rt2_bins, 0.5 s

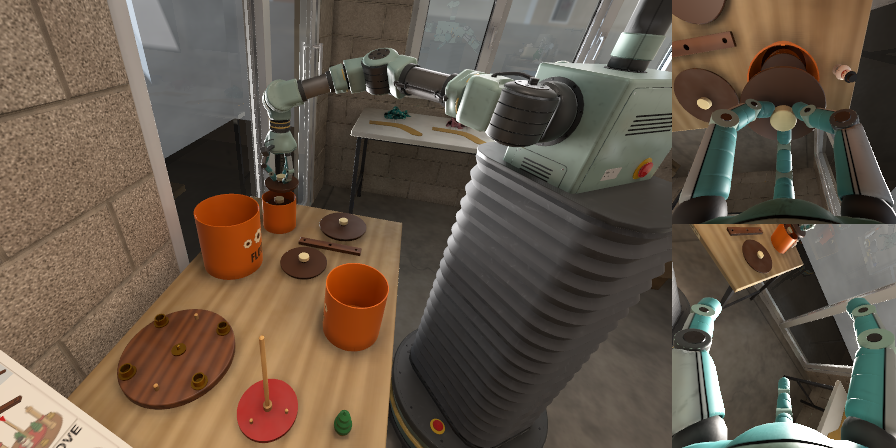R 417 -116 1102, 28 77 -57, 95 -13 29, 142, tips 0 -82 147, 71 41 147, -71 41 147. L 517 547 910, 0 -1 -100, 22 97 0, 23, tips 0 19 146, 18 -10 146, -17 -9 146. Base. Camera -377 776 1366, 74 -36 -56, -39 -92 7

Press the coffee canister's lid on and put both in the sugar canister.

0 128 128 128 128 128 128 0 128 128 128 128 128 128 128 128 128 121 134 102 128 127 128 241 128 128 128 128 128 128 128 128 128 128 128 128
